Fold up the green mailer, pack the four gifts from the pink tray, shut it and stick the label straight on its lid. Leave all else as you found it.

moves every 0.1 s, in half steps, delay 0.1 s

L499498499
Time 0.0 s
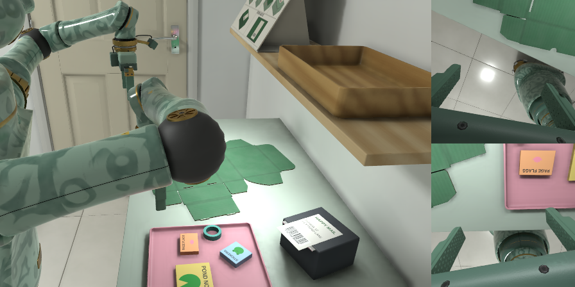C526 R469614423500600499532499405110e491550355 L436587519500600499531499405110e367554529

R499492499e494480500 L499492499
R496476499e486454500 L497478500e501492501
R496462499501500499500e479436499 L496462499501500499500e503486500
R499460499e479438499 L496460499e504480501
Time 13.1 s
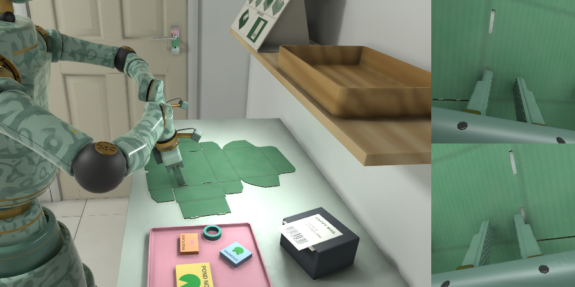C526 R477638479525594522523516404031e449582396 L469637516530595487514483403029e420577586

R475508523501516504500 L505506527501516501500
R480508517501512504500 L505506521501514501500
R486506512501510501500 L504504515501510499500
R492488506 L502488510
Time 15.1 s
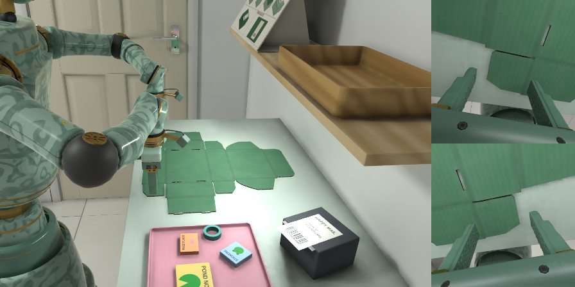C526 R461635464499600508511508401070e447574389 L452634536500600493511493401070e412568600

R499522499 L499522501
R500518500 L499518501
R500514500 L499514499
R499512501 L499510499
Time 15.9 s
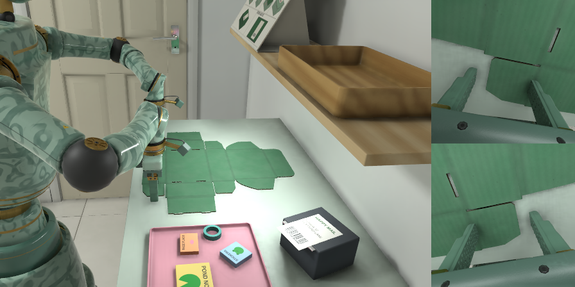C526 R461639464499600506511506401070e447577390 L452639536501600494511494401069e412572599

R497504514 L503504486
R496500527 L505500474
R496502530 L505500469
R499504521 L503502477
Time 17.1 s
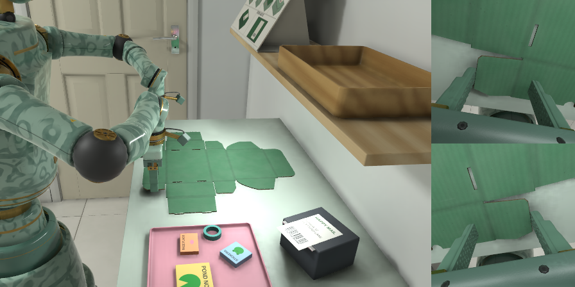C526 R461634469499600505511505401072e450575394 L453633531500600495511495401072e416568595

R497488500 L497488500e492502511
R501506476 L495506523e478516526
R501524467508500500500 L496524533493500499500
R500534475508500500500 L496534524490500499500
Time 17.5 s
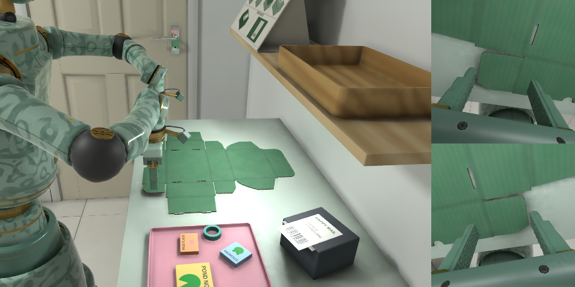C526 R461633466499600508511508401070e449573392 L453632533501600493511493401070e415568597

R500530492507500501500 L497530509493500499500
R500518506506500500500 L500518497496500499500
R499508513 L501508487497500500500
R497502517 L501502482
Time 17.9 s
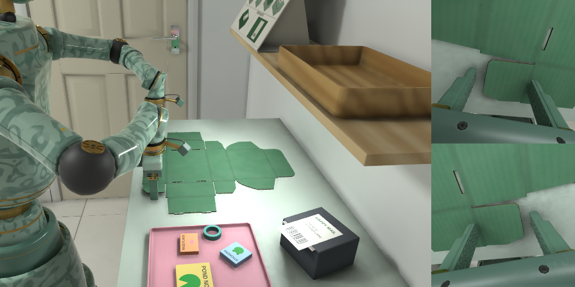C526 R461639465499599512511513401070e446578388 L453638534501599488511488401070e411573600

R497500517 L501498482
R497498514503500500500 L501496487499500499500
R499484510513500501500 L500484492489500497500
R497470511524500504500 L498470490476500499500
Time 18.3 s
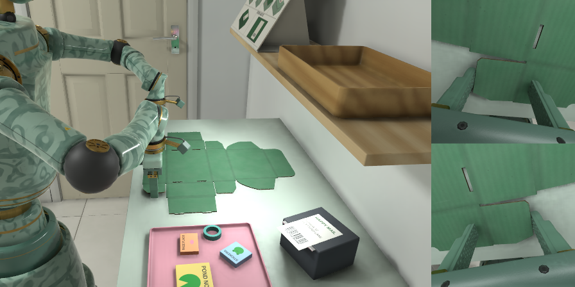C526 R461638468499599514511514402071e447578390 L453637532501599487511487402071e412573598

R495460517533500504500 L498460484469500498500
R495454523535500504500 L501454476465500496500
R496454530531500502500 L501456467469500498500
R496460533523500503488 L502464466477500497488
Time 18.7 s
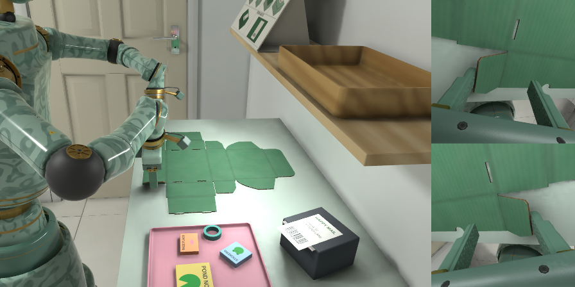C526 R460629471496593535510536407070e442577383 L453628528504594465511465407070e407574604

R496476538513500501500 L504478462487500499500
R495492545506500500486 L504492456496500499486
R495510545 L504508456
R495524543500500500488 L504522459500500500488
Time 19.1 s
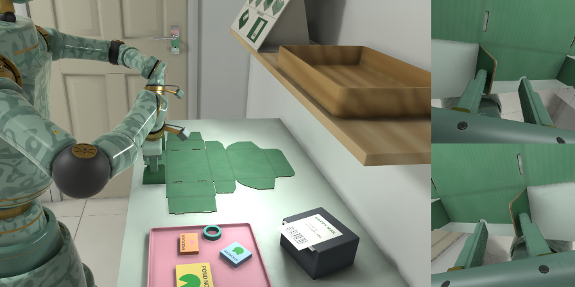C526 R459625481495590543510543410044e444578386 L454625519505591458510458410044e408574602

R493534535 L502534463
R495538528 L501540470
R499534518 L500534480
R499526510 L498526490
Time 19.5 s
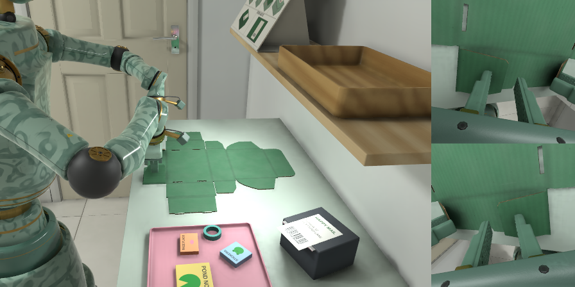C526 R458633488495590543510543410032e447583393 L455632512504591458511458410032e413579596

L500514497
R497504500
hold
hold
R500480489 L497480511
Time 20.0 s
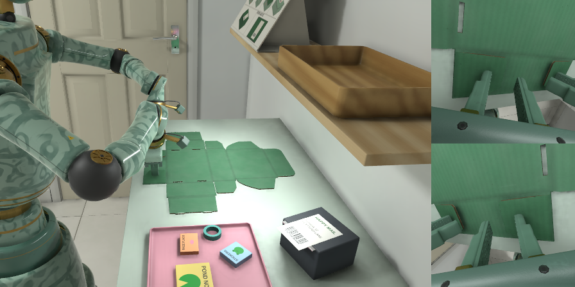C526 R458635489495590543510543410032e447585394 L455634511504591458510458410032e413581594

R502458472497500500500 L496458527503500500500
R508448452490500499500 L498448548508500500500
R513450440484500499505 L504450562516500501505
R528454446482500499500 L519454558520500503500
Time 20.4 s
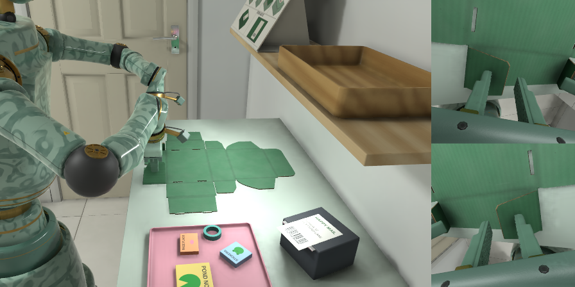C526 R459628483496592540510540409032e446579390 L455627517505592461510460409032e411575599

R543462461479500499510 L535460545521500504510
R563482475479500499500 L556480535520500503500
R579500485479500499513 L573500532520500503512
R590510487477500497500e529496551 L585512533523500503500
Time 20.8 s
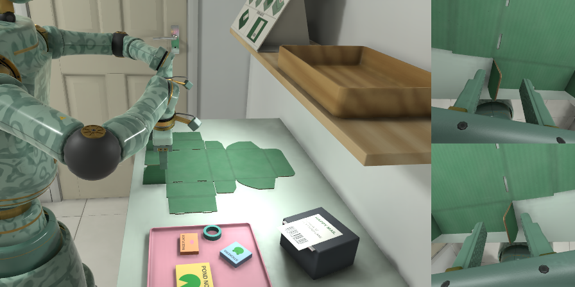C526 R469621474497597526511526404047e449571391 L462620528503597475511474404047e414566597

R599516487479500496507 L595516534521500501508
R600524486483500497500 L597524533518500501500
R596530487487500499503 L592532534514500500500
R588538487 L582540530
